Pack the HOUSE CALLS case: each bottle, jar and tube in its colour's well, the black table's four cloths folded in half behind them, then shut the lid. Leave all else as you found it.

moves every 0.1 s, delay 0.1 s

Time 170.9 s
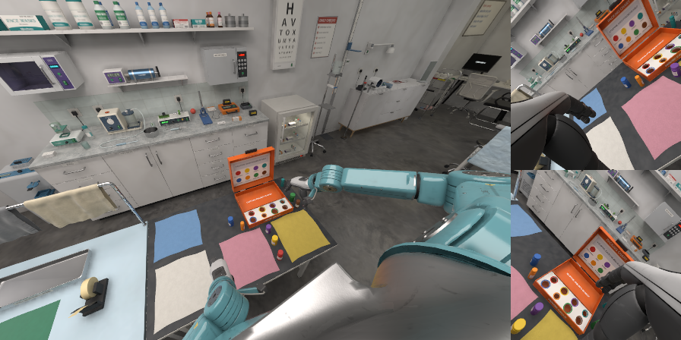C542 R542640364500600500450500586096t515488623i521606624m504606625e609564304 L475657293500600500550500414096t515512623i521394624m504394625e443615213 E470542

hold
R499499500t500506501i500494501m500494500 L499499500500501500500t500494501i500506501m500506500
R498498500t500511501i500489501m500488500 L497497499500502500500t500489501i500511501m500512500
R494495499500499500500t500511501i500488501m500488500 L494493498500505500500t500488501i500512501m500512500
R491492499500498500500t500512500i500488500m500488500 L491490497500508500500t500488500i500512500m500512500
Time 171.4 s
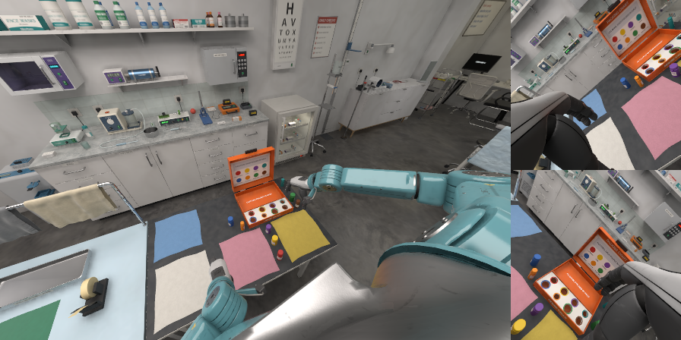C542 R541639364500600500450500586086t515496624i521596626m504598625e609564304 L474656292500600500548500412086t515504624i521404626m504402625e442615213 E470542

R487489498500497500500t500512500i500489500m500488500 L487486497500511500500t500488500i500511500m500512500
R484487497500497500500t500511500i500490500m500489500 L482482496500514500500t500499500i500499500m500501500
R481484498500496500500t500509500i500496500m500497500 L480479495500516500500t500490500i500505500m500504500
R481484498500496500500t500501500m500498500 L480478494500517500500t500497500i500503500m500503500
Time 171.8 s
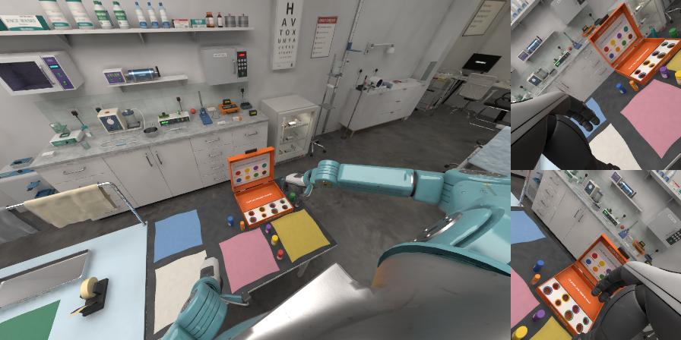C542 R535634363500600500446500584059t515510624i521583626m504584625e608564305 L468649291500600500532500405067t515494625i521411626m504412625e434615211 E470542

R481484497500496500500t500503500i500497500m500498500 L480479494500517500500t500496500i500503500m500505500
R482484497500496500500t501513499i500490499m500494499 L480479495500517500500t500498500i500501500m500501500
R481484498500496500500t500501500i500499500m500498500 L480479495499517500500t500486498i500508499m500504499
R482484498500497500500 L480478495499517500500t500499500i500502500m500502500e463483500
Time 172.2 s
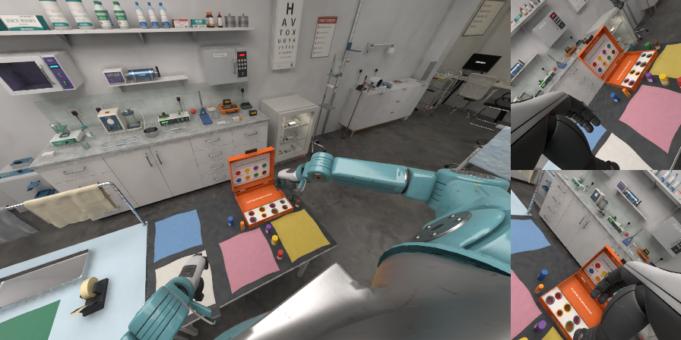C542 R527627362500600500441500581045t516518624i521577625m504580625e605566307 L460640289500600500507501400057t515488625i521416626m504416625e419611209 E470542

R481484498500497500500 L480478495500517500500t500496500i500504500m500504500e463480499
R481484498500496500500 L480479494500516500500t500507500i500497500m500499500
R481484497500496500500 L480479494499516499500t500505500m500499500
R482484497500496500500 L480479495499517499500i500498500
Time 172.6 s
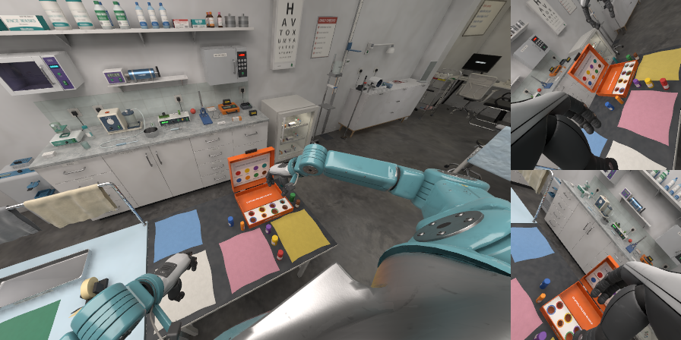C542 R519621361500600500437500578053t515513624i521581626m504581625e601570310 L452631286499600500483500402052t515486624i521419625m504418625e404603208 E470542

R481484498500496500500 L480479495500517500500
R481484498500496500500 L480479495500517500500
R481484497500497500500 L480478495500517500500
R482484497500497500500 L480478495500516499500
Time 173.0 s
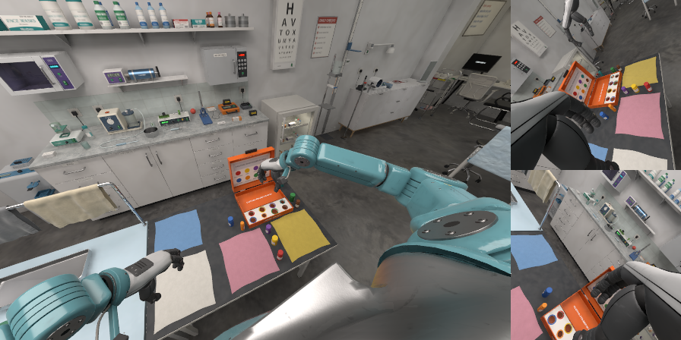C542 R511614360500600500433500574053t515513624i521581626m504581625e595572313 L443622284499600500458500409056t515489624i521418625m504418625e392593206 E470542

R482484498500496500500 L480479494499516499500
R481484498500496500500 L480479494499517500500
R481484498500496500500 L480479495500517500500
R482484498500496500500 L480479495500517500500
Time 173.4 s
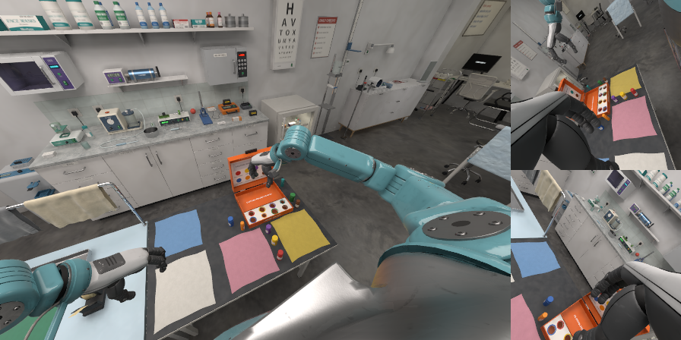C542 R503607359500600500429500570053t515513624i521581626m504581625e589574318 L435613281500600500437500422056t515489624i521418625m504418625e383582204 E470542

R482484498500496500500 L480478494499517500500
R481484497500496501500 L481478494499517500500
R483486497500497501500 L483481495500515500500
R486488498500498500500 L485485496500512500500
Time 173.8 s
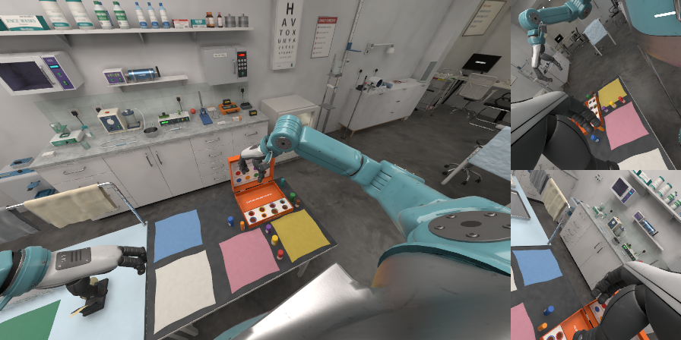C542 R496600358500600500425500566053t515513624i521581626m504581625e581575322 L426603279500600500420500440056t515489624i521418625m504418625e379574204 E470542

R491492499500498500500 L489489497499509500500
R494494500 L493493498499506500500
R497497500 L497497499
L499499500
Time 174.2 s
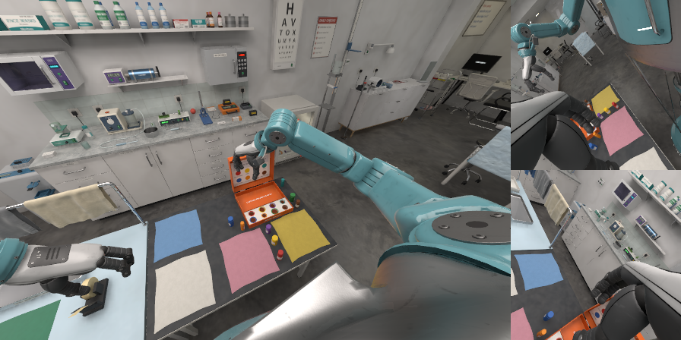C542 R492597357500600500423500564053t515513624i521581626m504581625e577574324 L422599278500600500414500450056t515489624i521418625m504418625e377571204 E470542

L500500500500500500500
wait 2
R500501500
R500504500e500503501 L500503500e501505501
R500507500e499507501 L500507500e501509501
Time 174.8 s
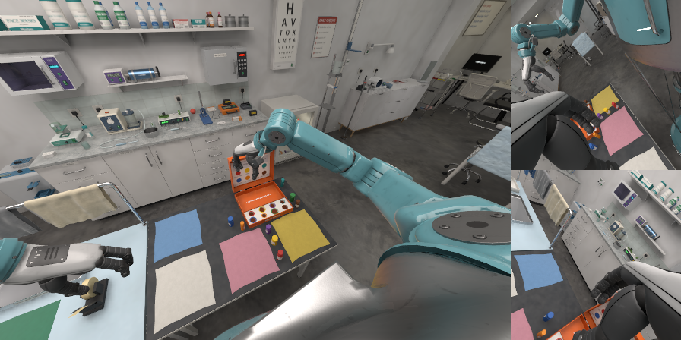C542 R492597357500600500423499564053t515513624i521581626m504581625e576574324 L422599278500600500414500450056t515489624i521418625m504418625e377571204 E470542

R500510500e499512500 L500510500e501512501
R500513500e499515500 L500513501e500514501
R500517500e499518500 L500517500e500518501
R500519500e499521500 L500520500e500521500
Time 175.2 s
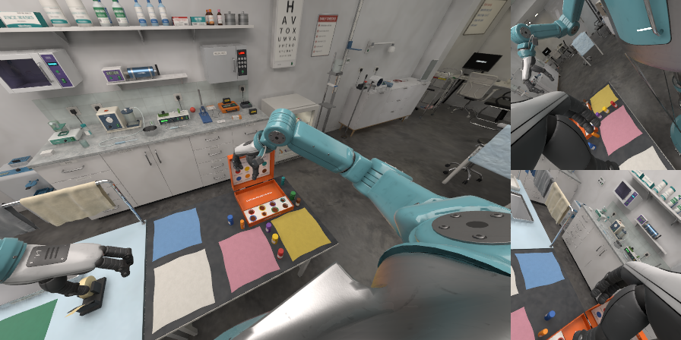C542 R492597357500600500423500564053t515513624i521581626m504581625e576574324 L422599278500600500414500450056t515489624i521418625m504418625e377571205 E470542

R500522500e499522500 L500522500e501523500
R500525500e499524499 L500525500e501524500
R500527500e500524499 L500526500e501524499
R500525500e499523500 L500525500e500523499
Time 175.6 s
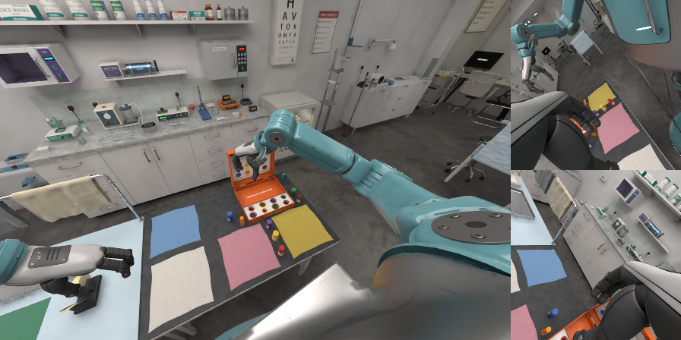C542 R492598357500600500423500564053t515513624i521581626m504581625e576574323 L422600278500600500414500450056t515489624i521418625m504418625e378571204 E470542

R500523500e499523500 L500523500e500523500
R500522500e499523500 L500522500e500522500
R500521500e499522501 L500521500e500522501
R500521500e499522501 L500521500e500522501
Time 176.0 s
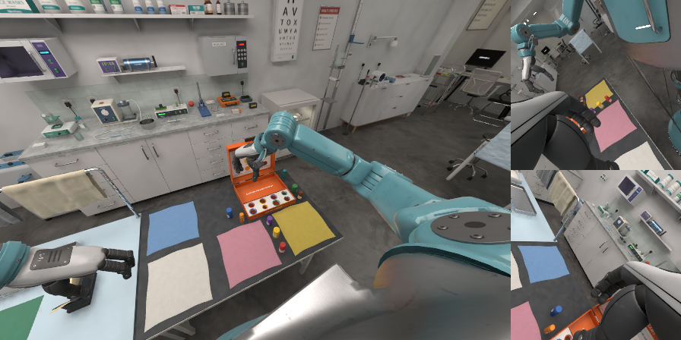C542 R492599357500600500423500564053t515513624i521581626m504581625e576575323 L423601277500600500414500450056t515489624i521418625m504418625e378572204 E470542

R500522500e499522501 L500522500e500522500
R500521500e499521501 L500521500e500521501
R500521500e499521501 L500521500e499521501
R500521500499500500500e499522501 L500520500e499522501
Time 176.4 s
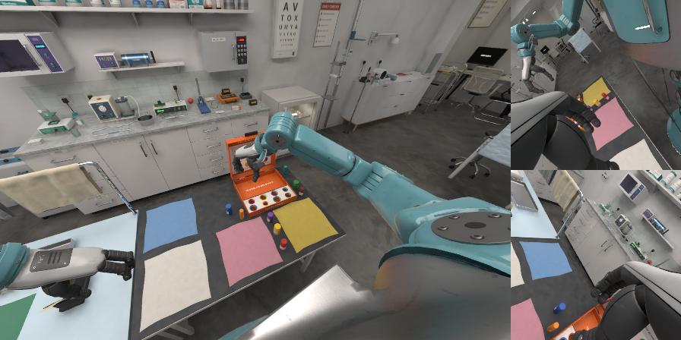C542 R492598356500600500423500564053t515513624i521581626m504581625e577575323 L423601277500600500414500450056t515489624i521418625m504418625e378572203 E470542

R500522500e499523501 L500522500e499523501
R500523501e499523501 L500523500e500523501
R500522501e500522501 L500523500e499522500
R500521500e500522501 L500521500e499522501
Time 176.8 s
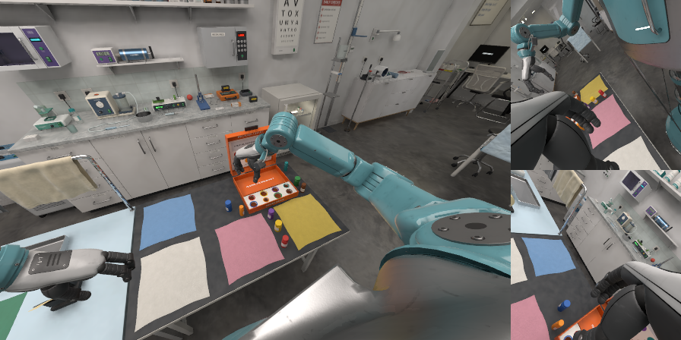C542 R493599355500600499423500564053t515513624i521581626m504581625e577575322 L423601276500600500414500450056t515489624i521418625m504418625e378572203 E470542

R500522500e500523501 L500522500e499522501
R500522500e500523501 L500522500e499522501
R500521500e500522502 L500521500e499522501
R500522500e500522502 L500522500e499523501
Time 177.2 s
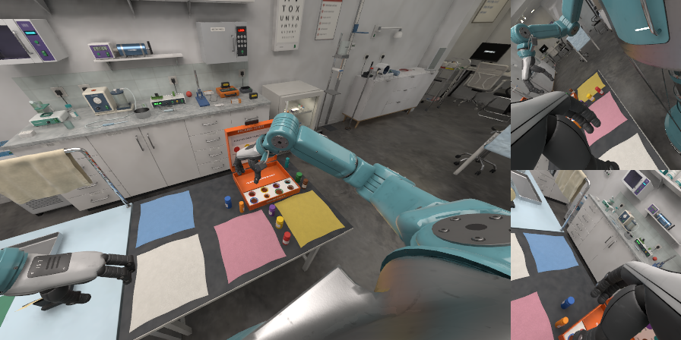C542 R493599354500600500423500564053t515513624i521581626m504581625e578576321 L424601275500600500414500450056t515489624i521418625m504418625e379572202 E470542

R500522500e500523502 L500522500e499522501
R500523500e500523501 L500522500e499522501
R500522500e500522502 L500521500e499521501
R500521500e499522502 L500521500e498521502
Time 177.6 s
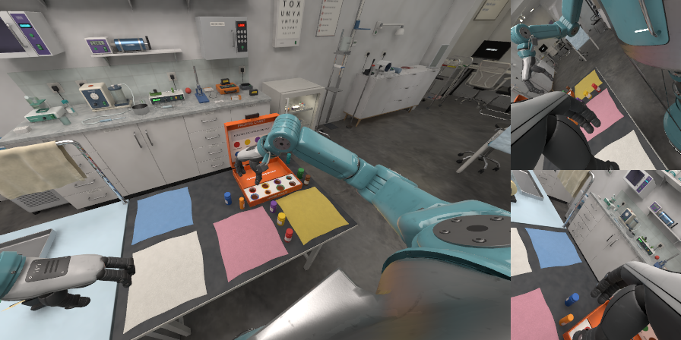C542 R494599353500600499423500564053t515513624i521581626m504581625e578576321 L425601273500600500414500450056t515489624i521418625m504418625e379573201 E470542

R500521500e499522502 L500521501e498522502
R500522500e500522502 L500522500e498522501
R500522500e500522502 L500522500e498522501
R500521500e500522502 L500522500e498522501
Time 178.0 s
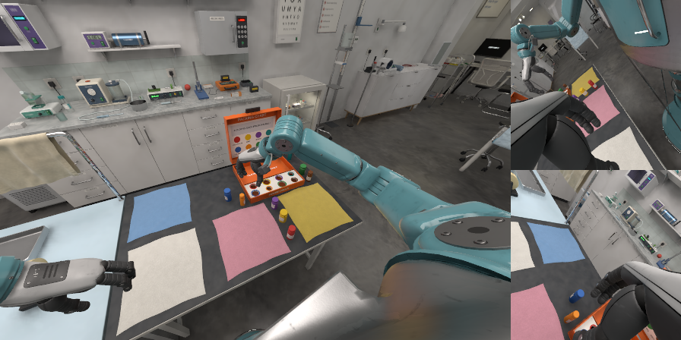C542 R495599351500600499423500564053t515513624i521581626m504581625e580576320 L426601272500600500414500450056t515489624i521418625m504418625e379573199 E470542

R500521500e500522502 L499521500e498522501
R500521500e500522503 L499521500e498521501
R500522500e500522503 L500521500e497521502
R500521500e500522503 L501521500e497522502
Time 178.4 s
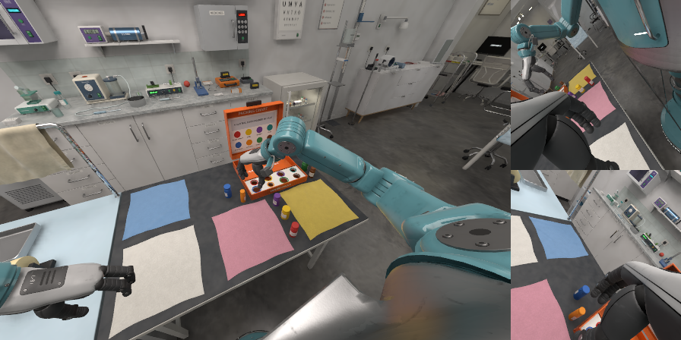C542 R496598349500600500423500564053t515513624i521581626m504581625e581577318 L427601270500600500414500450056t515489624i521418625m504418625e379573197 E470542

R500522500e499523503 L500522500e498522502
R500521500e499523503 L500522500e498522501
R500522500e500522503 L500522500e497522501
R500522500e500522504 L500521500e497522502
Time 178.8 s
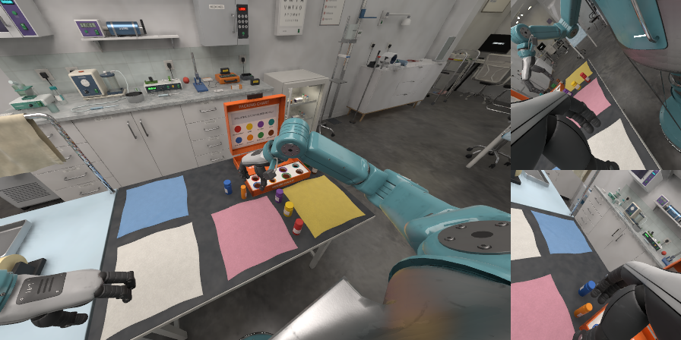C542 R498598346500600500423500564053t515513624i521581626m504581625e583577317 L429600267500600500414500450056t515489624i521418625m504418625e380573195 E470542

R500520500e499522504 L500520500e496521502
R500517500e499521505 L500517500e496520503
R501513500e499518505 L500514500e496517503
R501510500e499513503 L500510499e498512502
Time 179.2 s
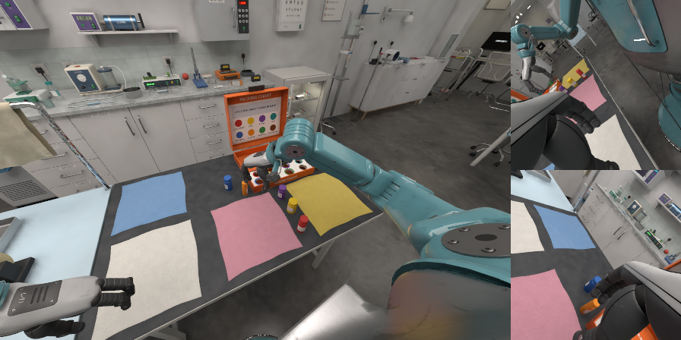C542 R500597343500600500423500564053t515513624i521581626m504581625e584577316 L430599264500600500414500450056t515489624i521418625m504418625e380572193 E470542

R500507500e500507501 L500507499e499507500
Re500503500
hold
hold
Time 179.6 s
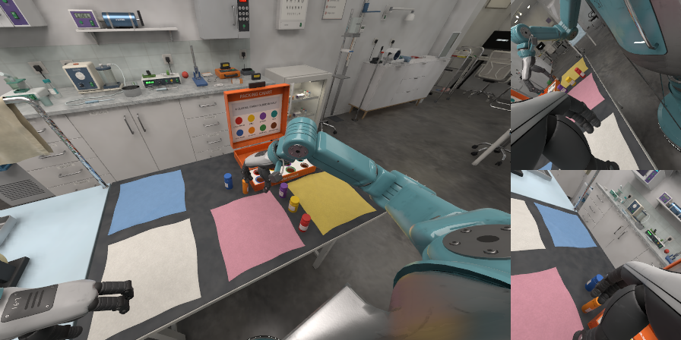C542 R500596342500600500423500564053t515513624i521581626m504581625e585578316 L431598263500600500414500450056t515489624i521418625m504418625e380573192 E470542

hold
B500497500
B501490501
B503480502
R502501501500500500500 B504470503
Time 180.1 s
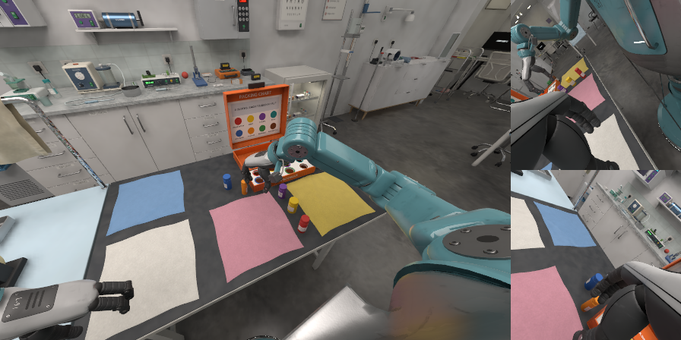C542 R500596342500600500423500564053t515513624i521581626m504581625e584578315 L431599263500600500414500450056t515489624i521418625m504418625e379573192 E470542

B505460504
B506452505
B507446506
L501500501 B508441507
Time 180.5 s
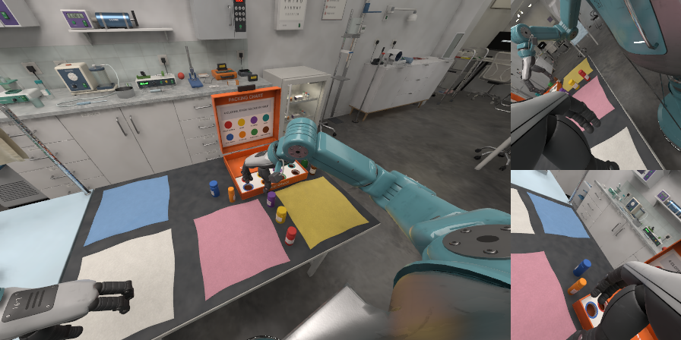C542 R501596342500600500423500564053t515513624i521581626m504581625e583578314 L431598263500600500414500450056t515489624i521418625m504418625e378573191 E470542

B509437507
B509435507
B509434507
B509434507
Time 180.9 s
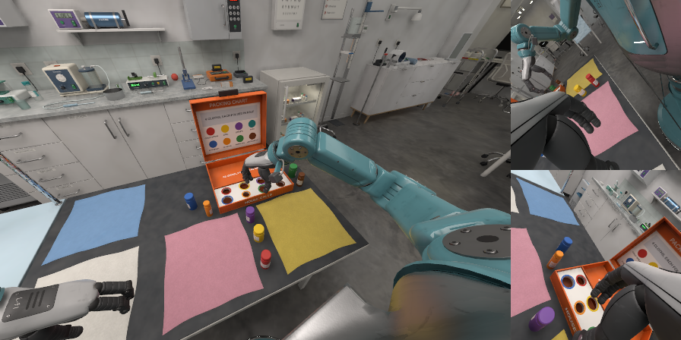C542 R500596342500600500423500564053t515513624i521581626m504581625e582578313 L431598263500600500414500450056t515489624i521418625m504418625e377573190 E470542

B508436507
B508440506
B507446506
B506453505
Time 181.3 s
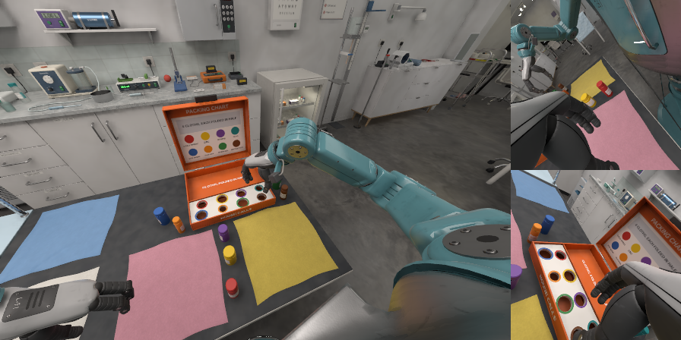C542 R500596342500600500423500564053t515513624i521581626m504581625e582578313 L431598263500600500414500450056t515489624i521418625m504418625e377573191 E470542

B505460504
B504468503
B503478502
B502488501
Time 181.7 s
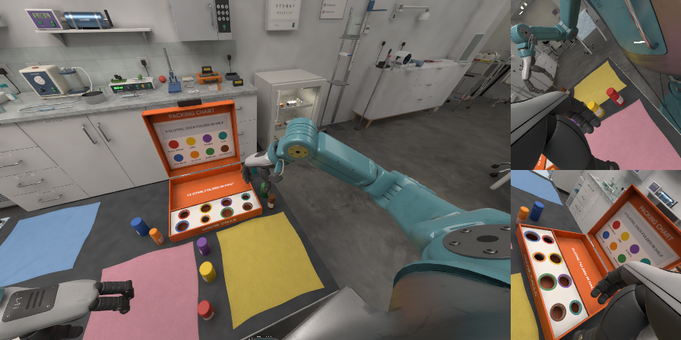C542 R500596342500600500423500564053t515513624i521581626m504581625e583578314 L431598263500600500414500450056t515489624i521418625m504418625e378573192 E470542

hold
hold
hold
hold
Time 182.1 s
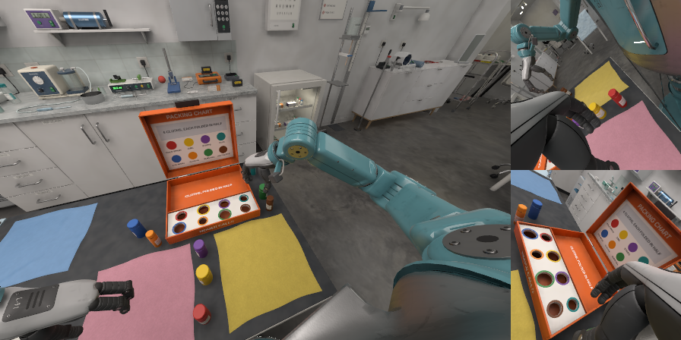C542 R501596342500600500423500564053t515513624i521581626m504581625e585578316 L431598263500600500414500450056t515489624i521418625m504418625e380573193 E470542

hold
E507503
E528513
E556527
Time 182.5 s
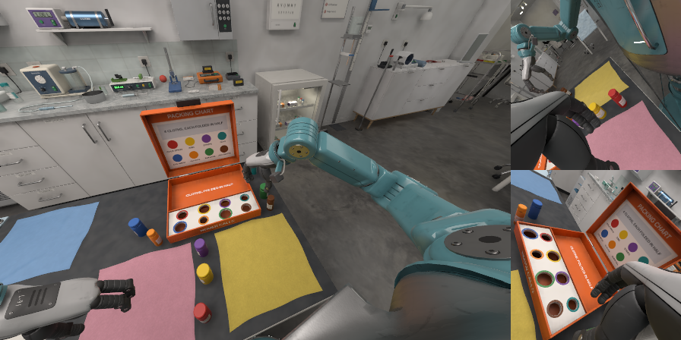C542 R502596342500600500424500565053t515513624i521581626m504581625e586577314 L431598264500600500413500451056t515489624i521418625m504418625e379573195 E471542

E577537
E577537
E556526
hold
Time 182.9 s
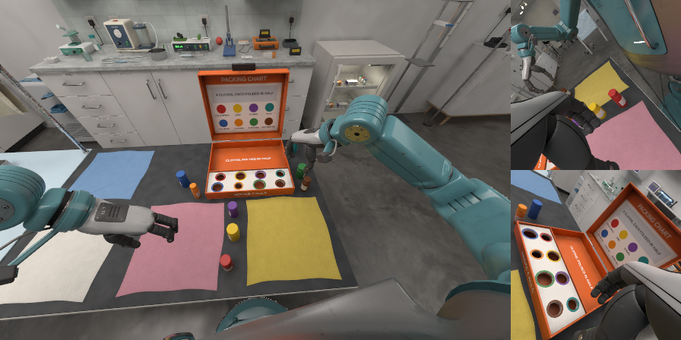C550 R536593338500600500447500585053t515513624i521581626m504581625e607575287 L445595284500600500402500479056t515489624i521418625m504418625e374570233 E488550

hold
hold
hold
hold
hold
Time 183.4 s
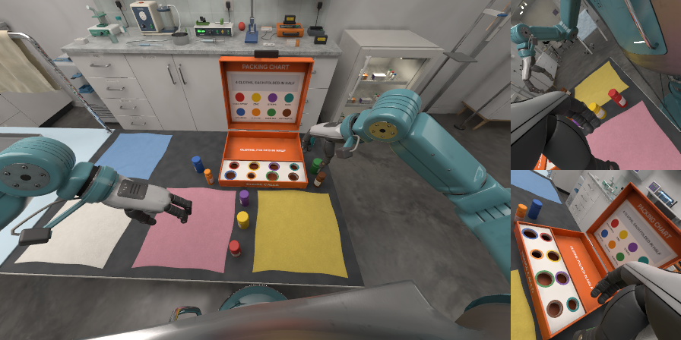C552 R543593336500600500453500588053t515513624i521581626m504581625e611574279 L449595288500600500401500486056t515489624i521418625m504418625e375569243 E492552

L504501499500501500500
L509501498500502500500
L516502496500504500500
L524504494500506500500
L534506491500509500500
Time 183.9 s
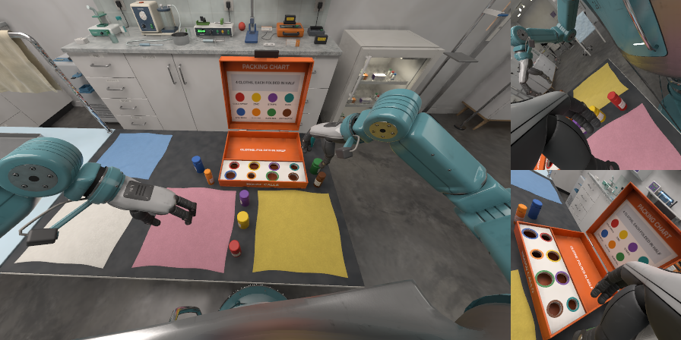C552 R543593336500600500453500588053t515513624i521581626m504581625e611574279 L452595288500600500401500489056t515489624i521418625m504418625e377571245 E492552

L541507489500511500500
L544507489500511500500
L544508489500511500500
L543509489500511500500
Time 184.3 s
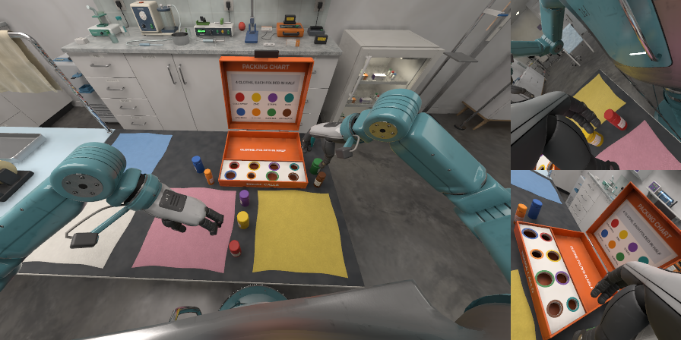C552 R543593336500600500453500588053t515513624i521581626m504581625e611574279 L468598283500600500400500504056t515489624i521418625m504418625e388579257 E492552

L540510489500511499500
L528514492500507499500
L515517496500503500500
L505515498
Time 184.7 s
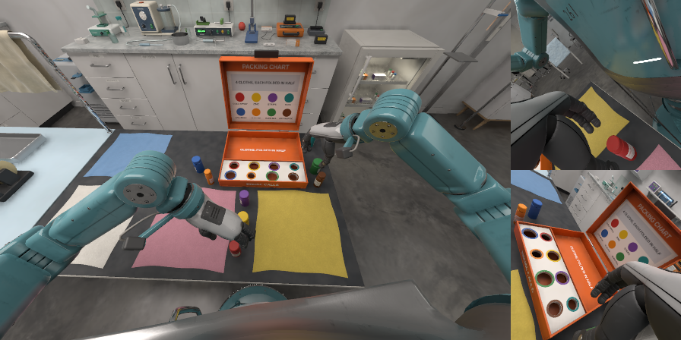C552 R543593336500600500453500588053t515513624i521581626m504581625e611574279 L484603279500600500402500518056t515489624i521418625m504418625e401585265 E492552

L501511500
L500506500
hold
hold
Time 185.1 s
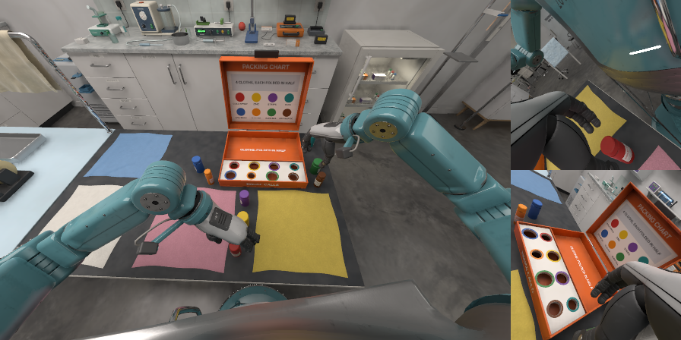C552 R543593336500600500453500588053t515513624i521581626m504581625e611574279 L486608279499600500402500519056t515489624i521418625m504418625e402587263 E492552

hold
L499508500
L499515499501501499500
L499518499
L499517499
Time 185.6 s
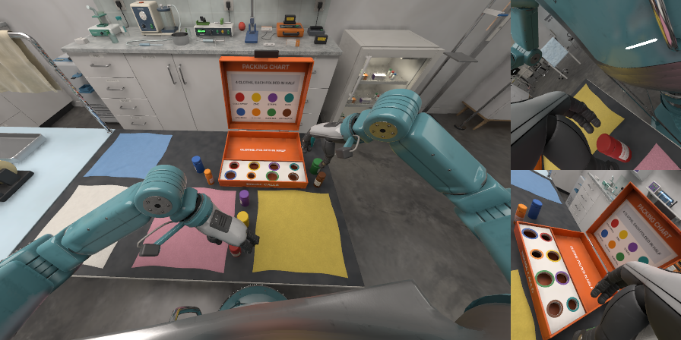C552 R543593336500600500453500588053t515513624i521581626m504581625e611574279 L486611279500600500402500519056t515489624i521418625m504418625e401588261 E492552

L500511499
hold
hold
hold
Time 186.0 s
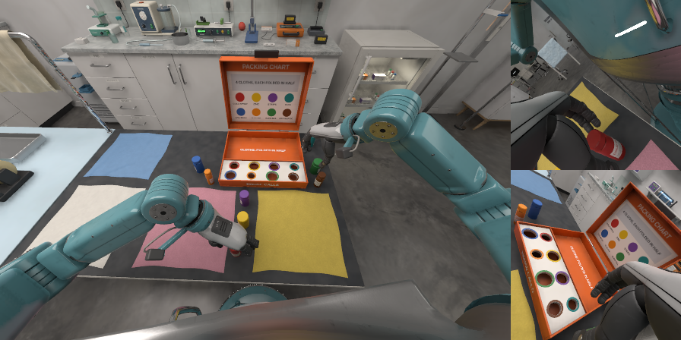C552 R543593336500600500453500588053t515513624i521581626m504581625e611574279 L485616278500600500402500519056t515489624i521418625m504418625e400589259 E492552

Lt500494500i500505500m500505500
hold
Li500505500m500505500
Lt500496500i500505500m500505500
Lt500496500i500505500m500505500
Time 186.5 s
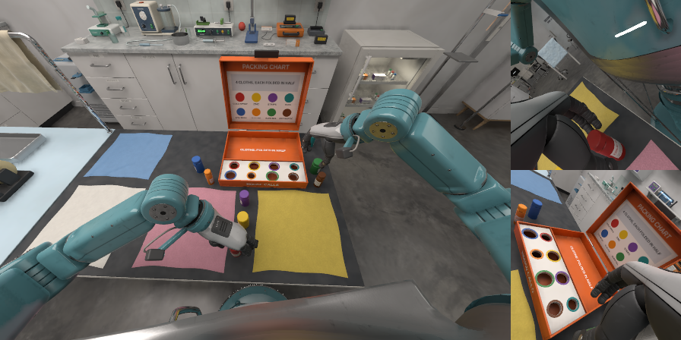C552 R543593336500600500453500588053t515513624i521581626m504581625e611574279 L485616278500600501402500519046t515484624i521423626m504422625e400589259 E492552

Li500505500m500505500
Lt500496500i500506500m500505500
Lt500496500i500506500m500505500
Lt500496500i500506500m500505500
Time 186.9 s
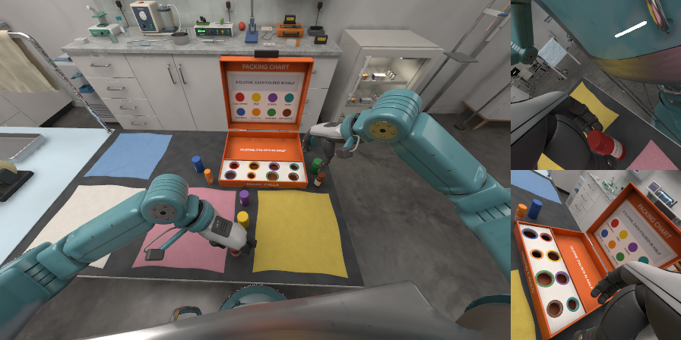C552 R543593336500600500453500588053t515513624i521581626m504581625e611574279 L485616278500600501402500519036t515480624i521429626m504429625e400589259 E492552

Lt500496500i500506500m500505500
Lt500496500i500506500m500505500
Lt500496500i500506500m500505500
Lt499500500i500501500m500505500
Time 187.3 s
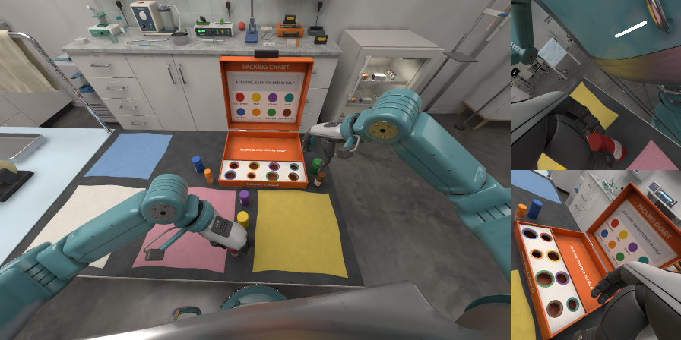C552 R543593336500600500453500588053t515513624i521581626m504581625e611574279 L485616278500600501402500519025t515475624i521436626m504435625e400589259 E492552

Lt500499500i500503499m499500500
Lt500493498i500505498m500500499
Lt501487497i500508498m500501499
Lt501486497m500503499
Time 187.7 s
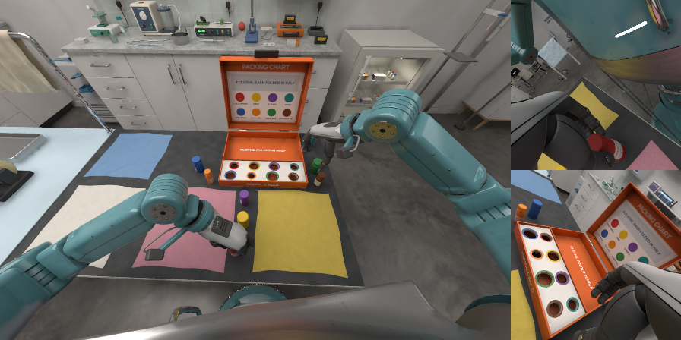C552 R543593336500600500453500588053t515513624i521581626m504581625e611574279 L485616278500600501402500519023t515475625i521438626m504437625e400589259 E492552

Lt501488498i499508498m500504499
Li499509497
Lt502489497i499510497
hold
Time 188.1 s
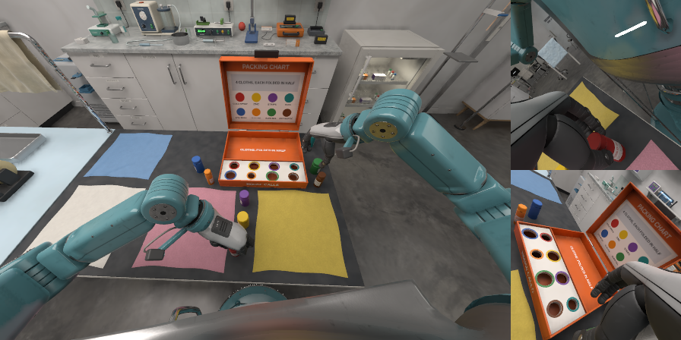C552 R543593336500600500453500588053t515513624i521581626m504581625e611574279 L485616278500600501402500519021t515473624i521438626m504437625e400589259 E492552

hold
L500496500t502487497
L500491500
L500483500m500504498
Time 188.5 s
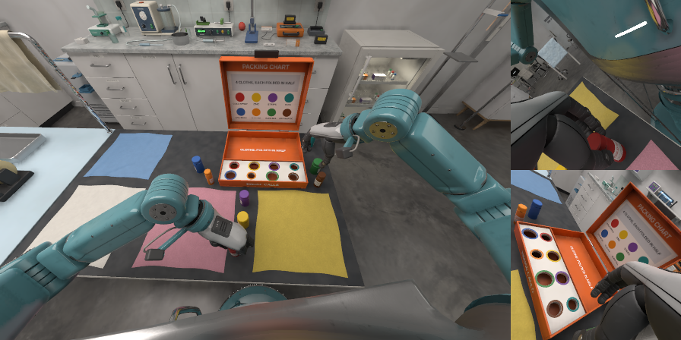C552 R543593336500600500453500588053t515513624i521581626m504581625e611574279 L485615278500600501402500519021t515473624i521438626m504437625e400589259 E492552

L500476500i499510497
L500466501
L500461502
L499468512500497500500
